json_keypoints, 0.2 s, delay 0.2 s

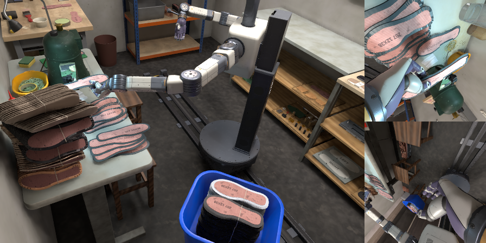R 535 -113 913, -42 91 2, 12 8 -99, 46, tips 15 16 125, 21 77 126, 4 77 126, -13 78 122, -27 80 109. L 625 664 908, 96 -25 8, -10 -8 99, 0, tips 15 -36 124, 22 -51 126, 4 -51 124, -12 -48 122, -28 -49 110. Base. Camera -268 1544 1706, 30 -70 -65, -89 -44 6
{"right": {"points": [585.5, -222.3, 910.6, 531.5, -115.8, 945.9, 539.2, -110.7, 880.3], "thumb": [15.3, 16.1, 124.7], "index": [21.1, 77.3, 125.6], "middle": [4.2, 77.3, 125.6], "ring": [-12.7, 78.1, 121.7], "little": [-27.3, 80.3, 109.0]}, "left": {"points": [508.8, 693.9, 898.3, 623.5, 663.0, 917.8, 625.6, 664.6, 898.0], "thumb": [15.0, -36.0, 124.3], "index": [21.6, -51.0, 125.7], "middle": [3.9, -50.9, 123.6], "ring": [-12.4, -47.8, 122.1], "little": [-27.9, -49.1, 109.6]}, "base": [0.0, 0.0, 0.000]}

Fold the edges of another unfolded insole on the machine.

{"right": {"points": [584.1, -222.6, 910.5, 531.0, -115.6, 945.8, 538.7, -110.7, 880.4], "thumb": [15.4, 16.1, 124.8], "index": [21.1, 77.5, 125.7], "middle": [4.3, 77.5, 125.7], "ring": [-12.9, 78.2, 121.1], "little": [-27.3, 80.4, 109.0]}, "left": {"points": [483.8, 685.2, 899.2, 598.7, 655.1, 919.2, 600.9, 656.9, 899.5], "thumb": [15.2, -47.7, 120.3], "index": [20.5, -42.8, 122.5], "middle": [4.0, -50.5, 123.4], "ring": [-12.3, -45.9, 120.8], "little": [-27.7, -49.9, 109.6]}, "base": [0.1, -0.1, 0.000]}
